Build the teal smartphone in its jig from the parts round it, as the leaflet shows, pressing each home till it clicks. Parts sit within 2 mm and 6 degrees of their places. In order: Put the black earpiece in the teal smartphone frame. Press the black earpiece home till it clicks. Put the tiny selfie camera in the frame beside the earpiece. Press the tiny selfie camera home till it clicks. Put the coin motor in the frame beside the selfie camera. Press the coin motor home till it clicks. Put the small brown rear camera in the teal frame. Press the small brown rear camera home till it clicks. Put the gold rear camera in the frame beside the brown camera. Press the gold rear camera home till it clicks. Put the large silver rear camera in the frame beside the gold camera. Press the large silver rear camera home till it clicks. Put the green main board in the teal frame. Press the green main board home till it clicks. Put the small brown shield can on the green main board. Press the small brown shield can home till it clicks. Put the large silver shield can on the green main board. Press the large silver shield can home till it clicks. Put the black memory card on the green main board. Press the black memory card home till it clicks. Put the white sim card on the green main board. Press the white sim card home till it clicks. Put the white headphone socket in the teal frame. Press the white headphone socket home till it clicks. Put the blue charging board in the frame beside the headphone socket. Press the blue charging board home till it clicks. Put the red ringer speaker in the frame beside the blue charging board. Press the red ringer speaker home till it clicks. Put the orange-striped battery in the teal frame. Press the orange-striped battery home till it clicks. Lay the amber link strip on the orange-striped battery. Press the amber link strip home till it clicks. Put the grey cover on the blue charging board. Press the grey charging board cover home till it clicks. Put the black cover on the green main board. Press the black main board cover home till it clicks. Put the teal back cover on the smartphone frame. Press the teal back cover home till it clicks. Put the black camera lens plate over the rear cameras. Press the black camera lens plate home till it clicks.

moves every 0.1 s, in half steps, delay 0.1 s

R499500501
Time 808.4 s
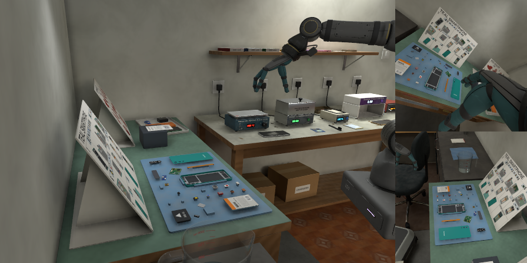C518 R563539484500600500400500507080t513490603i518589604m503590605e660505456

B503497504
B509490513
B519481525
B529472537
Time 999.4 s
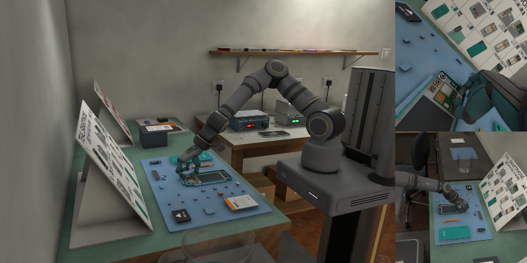C518 R494614472500600500403500476003t515527590i515549592m505537557e574530522

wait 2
Rt500502499i500499499
Rt499500500i500499500
Rt500499500i500501500
Rt500498500i500502500
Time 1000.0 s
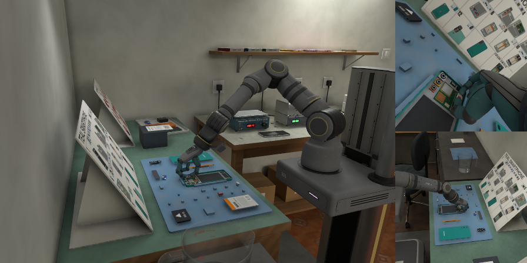C518 R494614472500600500403500476003t515527590i515549592m505537557e574530522

Rt500497500i499503500
Rt500498500i499503500
hold
Ri499502500
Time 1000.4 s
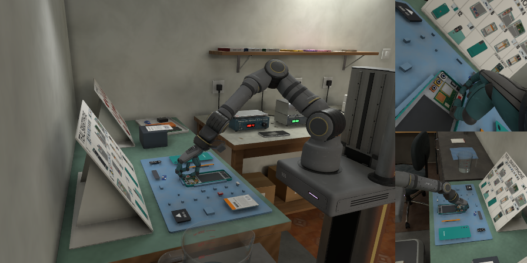C518 R494614472500600500403500476007t515525590i515552592m505537557e574530522

R500494500
R500484500
R492478500499498504500i500501500
R480482500497490511500
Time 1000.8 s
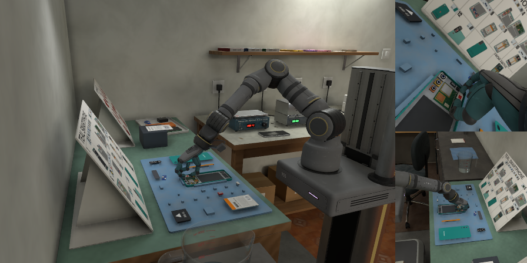C518 R494613472500600500403500476008t515525590i515553592m505537557e574530522

R470488499496486518500
R469494500496484518500
R477496500494488514500i500501500m500500501
R486498500m500500503
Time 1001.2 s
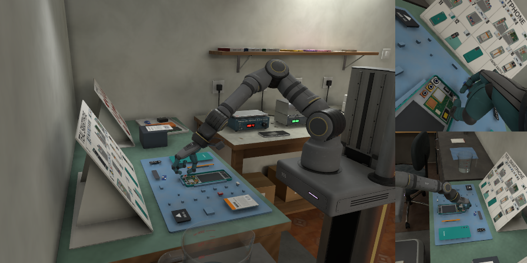C518 R490611472493600498405493471008t515525590i515554592m505537557e575530523

Rm500500504
Rm500500504
Ri500499500m500500503
hold
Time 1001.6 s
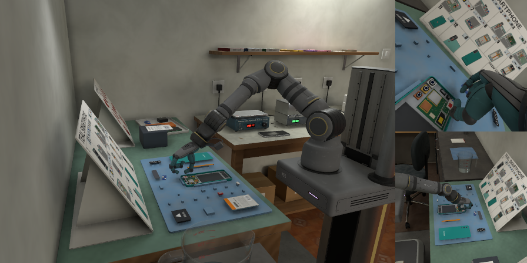C518 R488610472490599496406489468008t515524590i515555592m505537560e574531524

R503500500501500499500
R517504506504500490500
R533508510508500480500
R541510513510500473500
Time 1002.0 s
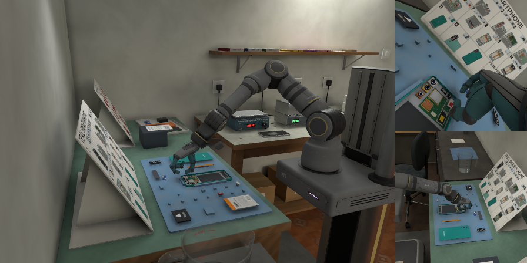C518 R489611472492600497406491468008t515524590i515554592m505537562e575531524

R537510511510500476500
R524510507506500483500
R511510503
R504510501
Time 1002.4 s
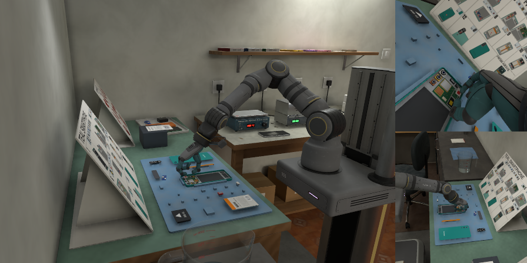C518 R495612474504600502405504468008t515524590i515554592m505537562e575530524

R501510501
R500506500
hold
hold
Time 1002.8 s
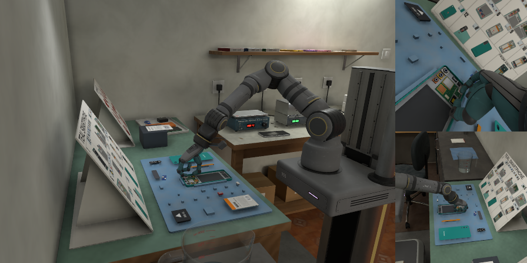C518 R496614474505600502405505468008t515524590i515554592m505537562e575531524

hold
Ri500501500
hold
R503502500
R504502499
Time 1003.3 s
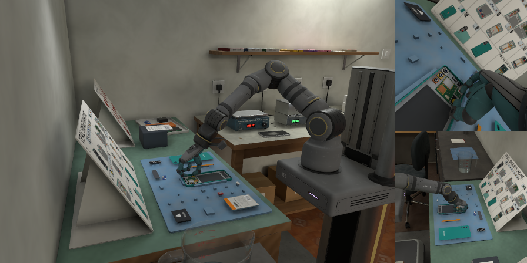C518 R496614474505600502405505468008t515524590i515554591m505537562e575531524

R506502500
R506502500
R506502500
hold
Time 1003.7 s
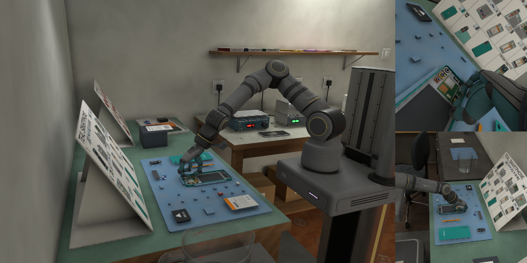C518 R497614474505600502405505468008t515524590i515555591m505537562e575530524

R503500500
hold
Ri500499501
hold
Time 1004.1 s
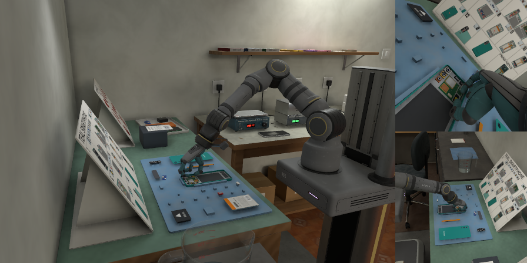C518 R497614474505600502405505468008t515524590i515555591m505537562e576530524

hold
hold
Ri499500500
hold
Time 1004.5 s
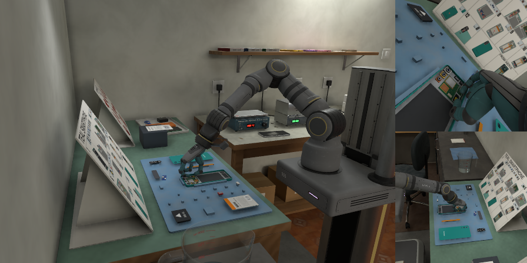C518 R497614474505600502405505468008t515524590i515554592m505537562e576530524

hold
R500498500
R500492500
R500484500i500501500
R497478500
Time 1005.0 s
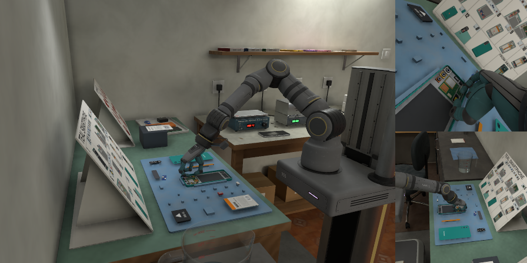C518 R497613474505600502405505468008t515525590i515554592m505537562e576530524

R484474499499500504500
R470472496499500507500
R466474494497500508500e492508500
R469478494e490510501
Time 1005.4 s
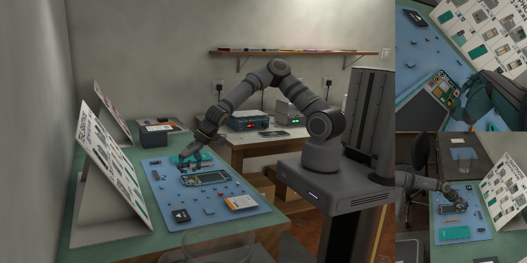C518 R495609473503600501405503468008t515525590i515554592m505537562e576529524

R480486497499500504500e494508503
hold
R496498499
hold
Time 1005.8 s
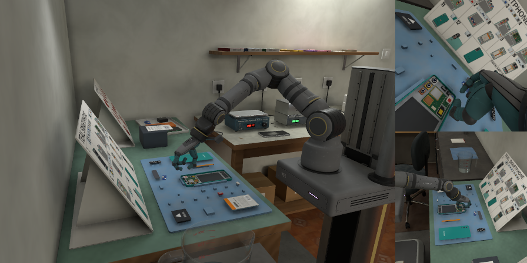C518 R491607473500600501405500468008t515525590i515554592m505537562e575530524

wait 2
Rt503502501i500502501m500500501
Rt521512502i498516507m499502515
Rt536527496i500544504m498522538
Rt537541484i505556493m498565538
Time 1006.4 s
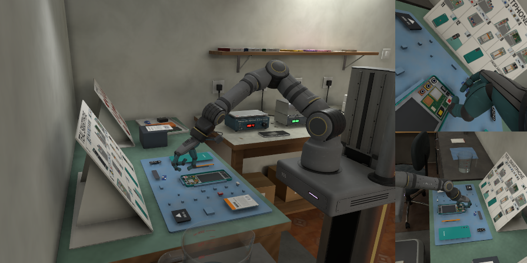C518 R491607473500600501405500468007t526529593i513563597m505536570e575530524

Rt520547473i507544487m499589509
Rt496542472i507523488
Rt491526482i505509493
Rt493511493i502500500m500509492
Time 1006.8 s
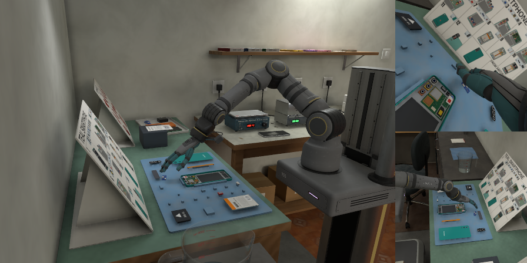C518 R491607473500600501405500468026t554580566i520615587m503623592e575530524

Rt498497503i496482514m500485510
Rt495482510i493454522m500440515
Rt487470511i493434517m501415488
Rt476462503i497441506m502430464
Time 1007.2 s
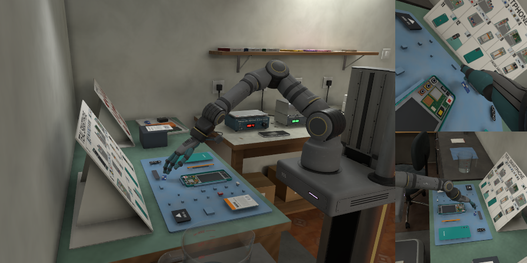C518 R491607473500600501405500468000t546577571i516589604m503590605e575530524

Rt475467495i500463498m502466461
Rt482478496i501485497m501492479
Rt490488496m500498492
Rt495496498
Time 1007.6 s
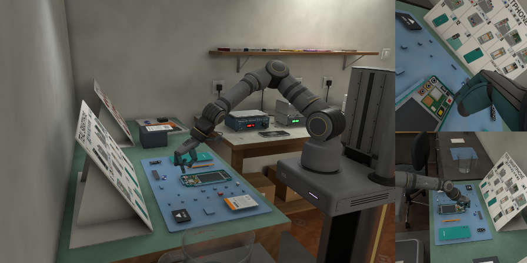C518 R491607473500600501405500468000t521540570i514543605m505537565e575530524

R500500500497500508500i500498499
R503504503493500521500t499499499
R508508503490500533500i500499500e527474499
R517512500487498535500i500499500e527510535
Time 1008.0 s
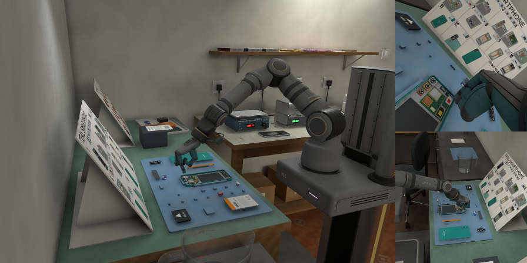C518 R491607473494600499405494468000t518538568i514540604m505536562e576529524

R518514496485498538500e524562578
R514512497483498540500i500499500
R507506499485500538500
R504500499487500535500
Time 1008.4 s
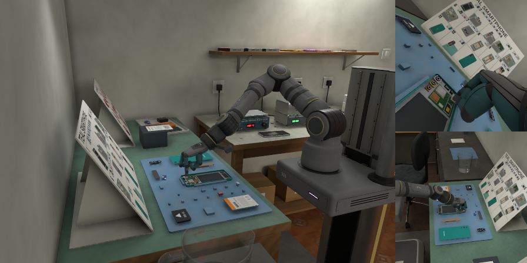C518 R493610473474596491409473469000t518537568i515540604m505536562e580535532

R503498500492500525500
Ri500501500
hold
hold
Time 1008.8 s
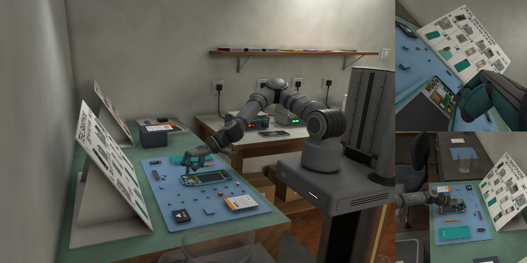C518 R493610472461591487414459470000t518537568i515539604m505536562e583549542

hold
R496502499i500501501
R494504497
R493504496501500499500
R496506499i500501500
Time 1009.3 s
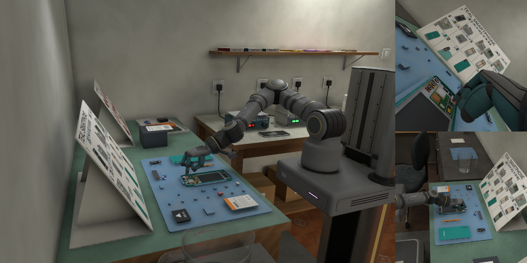C518 R493610472461591487414459470000t518537568i515539604m505536562e583550542

hold
R500506500
hold
hold
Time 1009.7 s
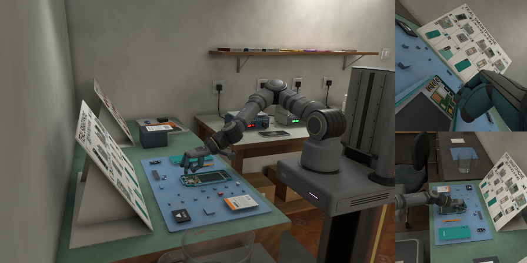C518 R493611472461591487414459470000t518537568i515540604m505536562e582550542

hold
Ri499503501
hold
hold
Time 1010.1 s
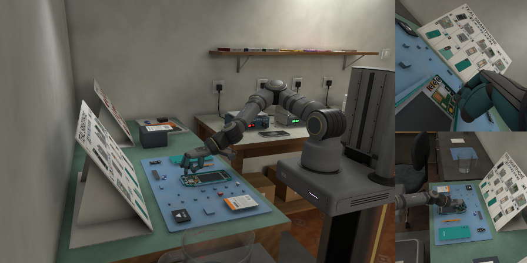C518 R493611472461591487414459470000t518537568i515540604m505536562e582550542

R497502500
R499502499i499502501
R500502500
R503502500i499500500
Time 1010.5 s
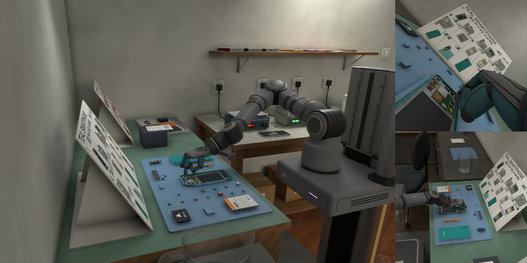C518 R493611472461591487414459470000t518537568i514542605m505536562e582550542

R503502500i500497499
R504502499
R504502499
R504502499i500496499
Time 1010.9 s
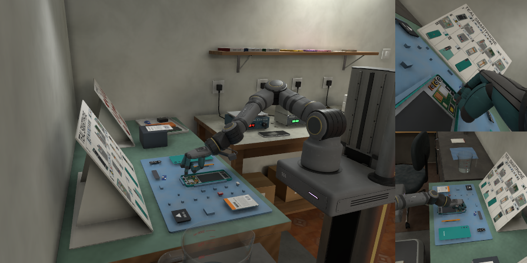C518 R493611472461591487414459470000t518537568i514542605m505536562e583551542

hold
Ri501495498
hold
Ri500498499
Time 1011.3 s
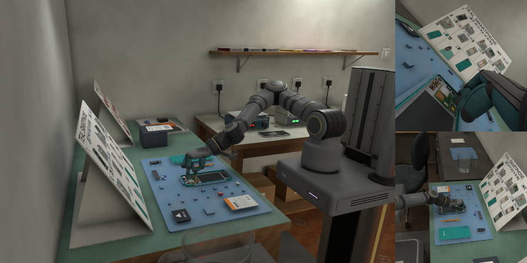C518 R494611472461591487414459470000t518537568i515539604m505536562e583551542

R500500500i500501500
Ri499502501
Ri499503501
hold
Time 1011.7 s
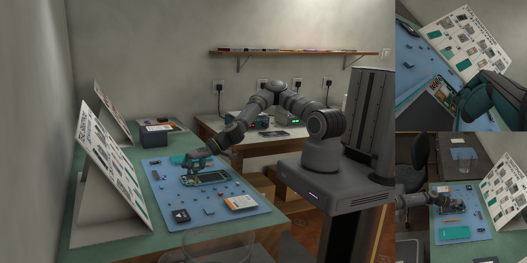C518 R494611472461591487414459470000t518537568i515537604m505536562e583551542

Ri500501500
R499498499
R499494499
R499488499
